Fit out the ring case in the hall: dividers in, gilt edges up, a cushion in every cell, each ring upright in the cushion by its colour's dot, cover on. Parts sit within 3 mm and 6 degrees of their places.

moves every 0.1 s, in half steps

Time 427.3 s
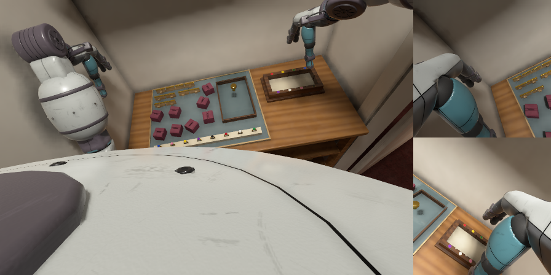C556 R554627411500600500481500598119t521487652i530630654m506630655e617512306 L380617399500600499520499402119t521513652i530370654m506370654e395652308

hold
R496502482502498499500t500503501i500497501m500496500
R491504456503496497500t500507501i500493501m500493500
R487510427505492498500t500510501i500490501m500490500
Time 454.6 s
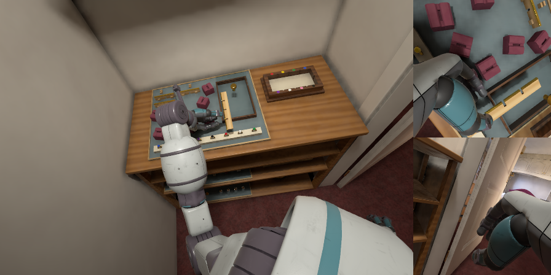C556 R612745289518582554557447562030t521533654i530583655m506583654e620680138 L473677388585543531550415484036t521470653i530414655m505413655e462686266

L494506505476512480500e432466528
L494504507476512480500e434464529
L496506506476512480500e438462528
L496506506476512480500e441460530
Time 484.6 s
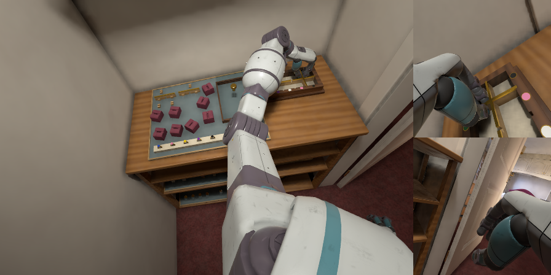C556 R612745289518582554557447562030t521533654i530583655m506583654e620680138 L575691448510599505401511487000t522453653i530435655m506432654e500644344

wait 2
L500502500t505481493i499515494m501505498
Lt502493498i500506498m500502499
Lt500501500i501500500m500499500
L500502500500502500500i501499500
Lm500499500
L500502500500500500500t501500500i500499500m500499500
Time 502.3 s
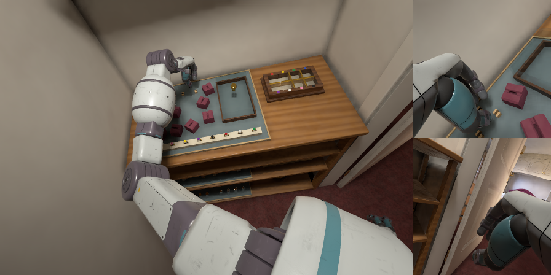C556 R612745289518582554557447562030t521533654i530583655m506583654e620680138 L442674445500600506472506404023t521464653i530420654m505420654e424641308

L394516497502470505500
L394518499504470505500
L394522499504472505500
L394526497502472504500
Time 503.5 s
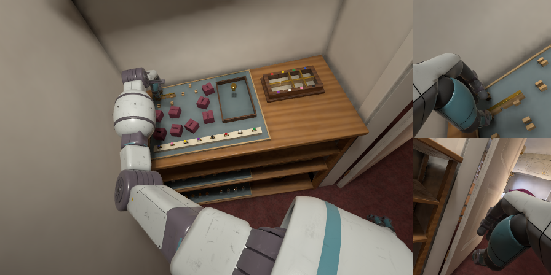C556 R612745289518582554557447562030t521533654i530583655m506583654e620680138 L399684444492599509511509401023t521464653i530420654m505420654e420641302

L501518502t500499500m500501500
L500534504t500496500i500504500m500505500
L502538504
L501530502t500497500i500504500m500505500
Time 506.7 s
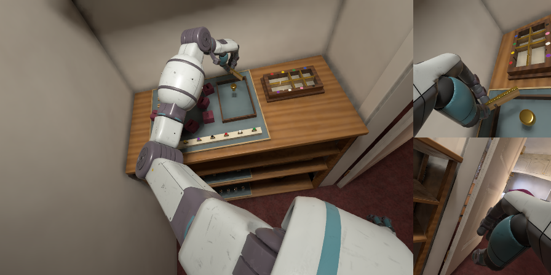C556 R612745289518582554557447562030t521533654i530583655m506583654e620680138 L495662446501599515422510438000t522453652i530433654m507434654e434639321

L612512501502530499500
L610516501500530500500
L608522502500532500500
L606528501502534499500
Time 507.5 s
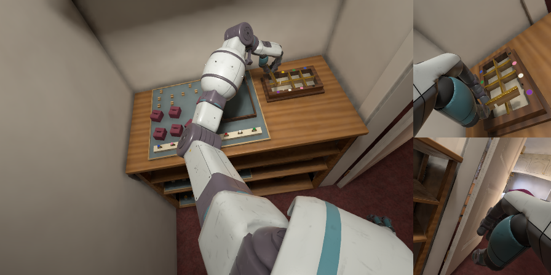C556 R612745289518582554557447562030t521533654i530583655m506583654e620680138 L540676446508599514402510480000t522453652i530433654m507434654e464643336

L571540501503520501500
L547528501501512502500
L520516500
L506506499
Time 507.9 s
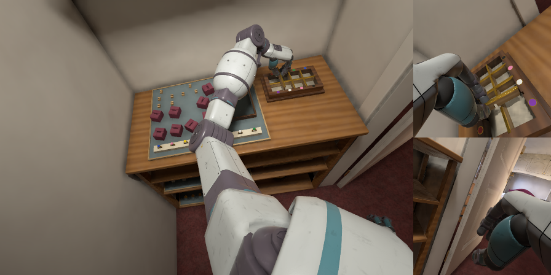C556 R612745289518582554557447562030t521533654i530583655m506583654e620680138 L548681446508599514401510488000t522453652i530433654m507434654e473644339

hold
hold
L501498502493504499500
L500496504487508499500
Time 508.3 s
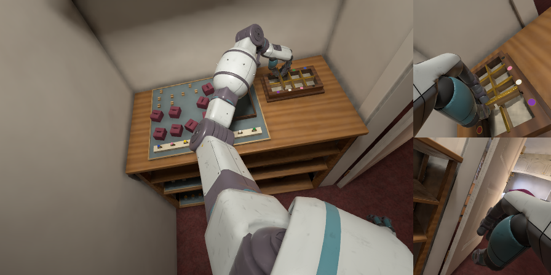C556 R612745289518582554557447562030t521533654i530583655m506583654e620680138 L548681446509599510401510490000t522453652i530433654m507434654e474643340

L501494508483508501500
L501496508482508504500
L500498504486508502500
L500500500491508500500
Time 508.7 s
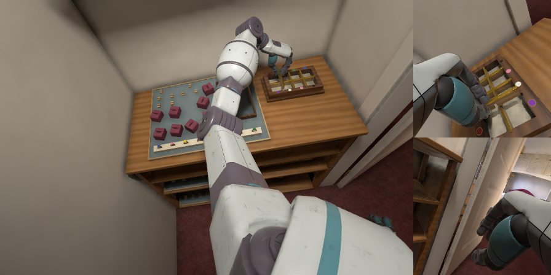C556 R612745289518582554557447562030t521533654i530583655m506583654e620680138 L548680447508600499400508495000t522453652i530433654m507434654e481637346

L500502500493506499500
L500502500494506501500
hold
L500502500498502501500
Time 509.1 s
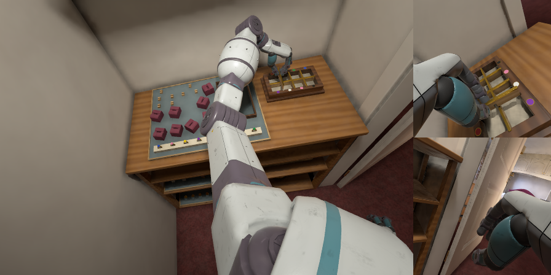C556 R612745289518582554557447562030t521533654i530583655m506583654e620680138 L548681447508600495400508498000t522453652i530433654m507434654e484634348

hold
L500498500
hold
L502502499
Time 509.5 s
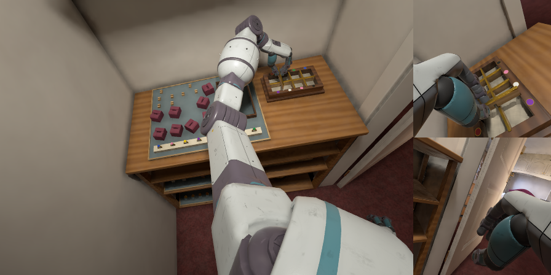C556 R612745289518582554557447562030t521533654i530583655m506583654e620680138 L548681447508600495400508498000t522453652i530433654m507434654e484634348

L504504498
L505506498
L504506498
L502506499
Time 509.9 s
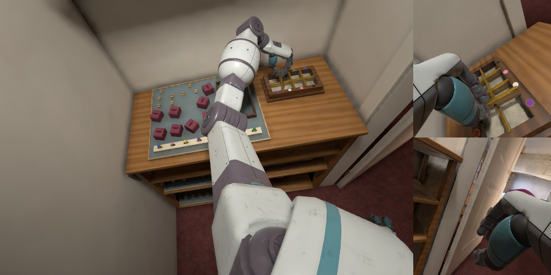C556 R612745289518582554557447562030t521533654i530583655m506583654e620680138 L549682446508600495400508498000t522453652i530433654m507434654e485635348

L502506499
L501506497
L499508498
hold
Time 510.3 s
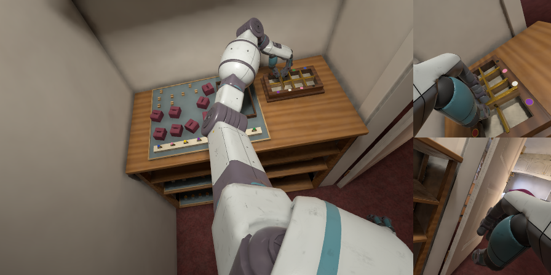C556 R612745289518582554557447562030t521533654i530583655m506583654e620680138 L549683446508600495400508498000t522453652i530433654m507434654e485635348

hold
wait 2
L499502498
L501504497497500499500
L501506497
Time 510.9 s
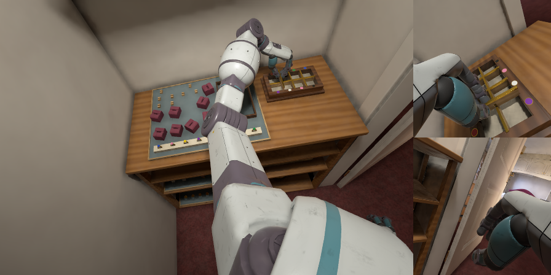C556 R612745289518582554557447562030t521533654i530583655m506583654e620680138 L549683446509599494400509498000t522453652i530433654m507434654e485635348

L502508499496500500500
L500510500496500500500
L500510500496500500500
L500512500494500501500
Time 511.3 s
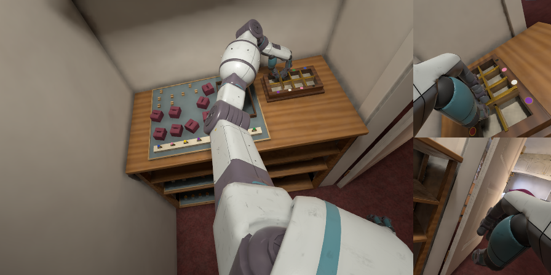C556 R612745289518582554557447562030t521533654i530583655m506583654e620680138 L549685446509599491400509498000t522453652i530433654m507434654e487634349

L501512502494500501500
L501514502496500500500
L500512500
L500510500498500501500
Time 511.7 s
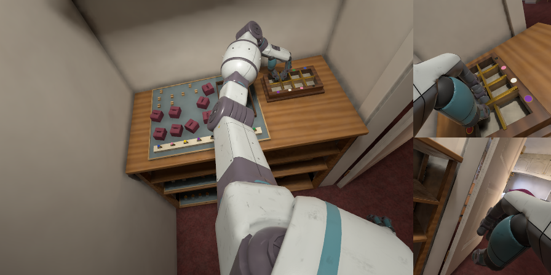C556 R612745289518582554557447562030t521533654i530583655m506583654e620680138 L549688447509599488400509497000t522453652i530433654m507434654e490632350

L500512500
L500512500
L500512500
L500508500
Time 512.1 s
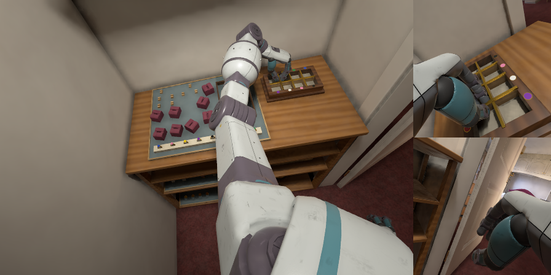C556 R612745289518582554557447562030t521533654i530583655m506583654e620680138 L549690447509599487400509497000t522453652i530433654m507434654e492632351

hold
hold
Lt501480493
Lt501490497i499507498m500504499
Lt500500499i500499500m500500501
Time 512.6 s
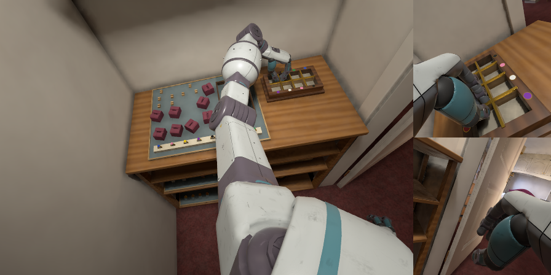C556 R612745289518582554557447562030t521533654i530583655m506583654e620680138 L549690447509599487400509497000t522454653i530433655m507434655e492632350

Lt500501500m500499500
hold
Lt500501500i500499500m500499499
Lm500498500
Lt500505500i500494500m500494500
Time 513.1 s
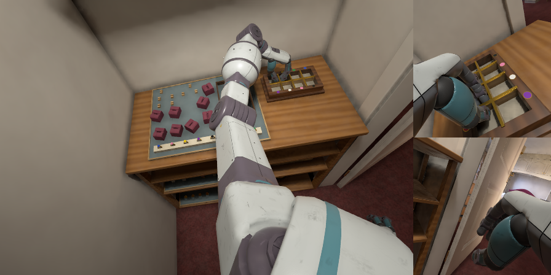C556 R612745289518582554557447562030t521533654i530583655m506583654e620680138 L549691447509599487400509497004t522456653i530431654m507432655e492632350

L500496500t500509500i500490500m500489500
L497476497t499511500i500488500m500487500
L488454497500496500500t499512500i500488500m499487500
L465438491501486502500t500512500i500489500m499489500
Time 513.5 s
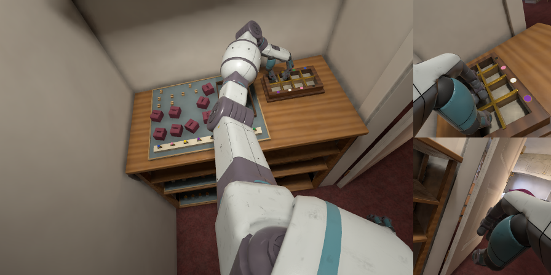C556 R612745289518582554557447562030t521533654i530583655m506583654e620680138 L548686447509599487400508496029t521467653i530418654m506418655e489633350

L443432484501476502500t500512500i500489500m500489500
L427434480501470502500t500512500i500489500m500489500
L422442478501466502500t500511500i500489500m500489500
L415454476501466502500i499491500m500492500
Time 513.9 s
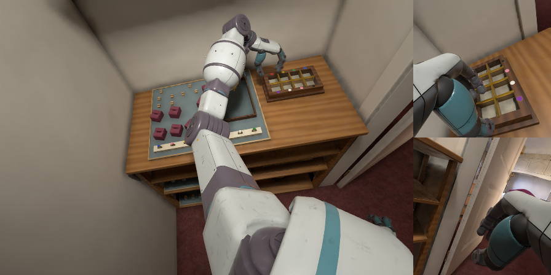C556 R611745289518582554557447562030t521533654i530583655m506583654e620680138 L534672443508599491403506476058t521482653i530404654m506403655e469638342

L406464476501466502500
L399476475500470500500i500498500
L396484474500472500500
L395492475501474502500
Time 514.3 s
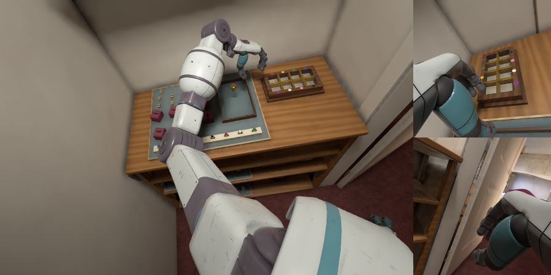C556 R612745289517582554557447562030t521533654i530583655m506583654e620680138 L514666438509599494411505454066t521486653i530399654m506399655e448639330

L396496474499476503500
L396500474499476503500
L396500474501474502500
L396502474501472502500
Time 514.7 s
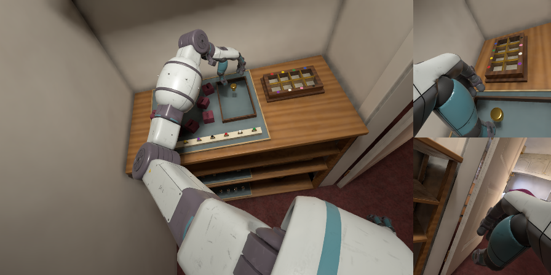C556 R612745289517582554557447562030t521533654i530583655m506583654e621680138 L491665433508600497421504438066t521486653i530399654m506399655e430638318

L396502472502470504500
L396506474500470504500
L396510474500472504500
L399516475500472504500e468514438
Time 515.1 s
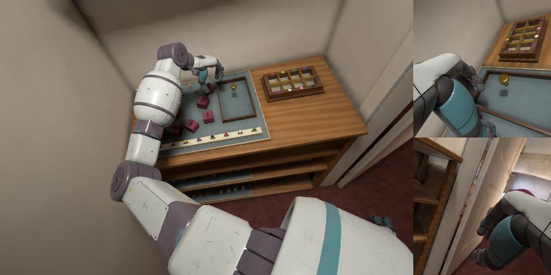C556 R612745289517582554557447562030t521533654i530583655m506583654e620680138 L469666427507600499436504423066t521486653i530399654m506399655e418637304

L399520475502470504500
L401522474502470504500
L399526475500470504500
L402532476500472504500
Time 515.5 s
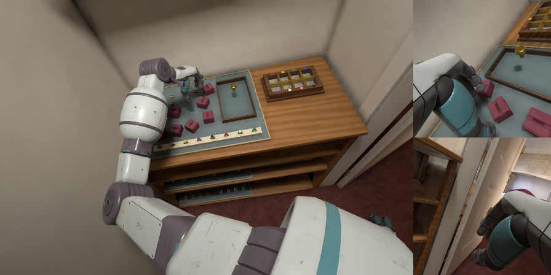C556 R612745289518582554557447562030t521533654i530583655m506583654e620680138 L447671422505600502455504411066t521486653i530399654m506399655e414642291

L404536477502472504500
L409540477502472504500
L416540478500474504500
L434534484500480504500
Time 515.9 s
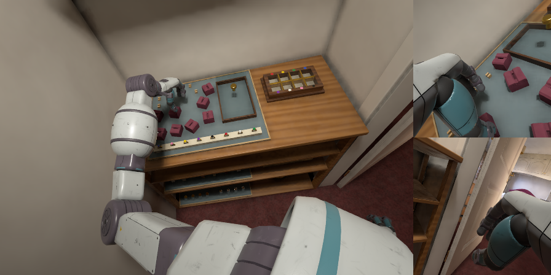C556 R612745289518582554557447562030t521533654i530583655m506583654e620680138 L428678417503600503474504404066t521486653i530399654m506399655e412646280

L456524489499488503500
L478514495
L496504500501498502500
L501502502501500502500
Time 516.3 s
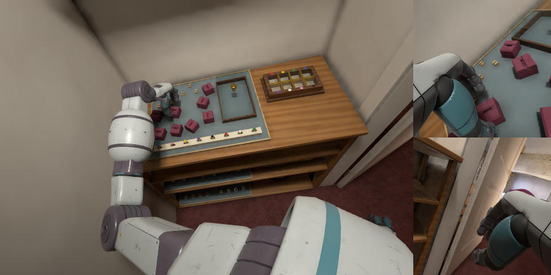C556 R612745289518582554557447562030t521533654i530583655m506583654e620680138 L421681415501600503479504402066t521486653i530399654m506399655e412647278

hold
L500500500
L502502499t500497501i500502500m500502500
L501516502t500494501i500505500m500505500
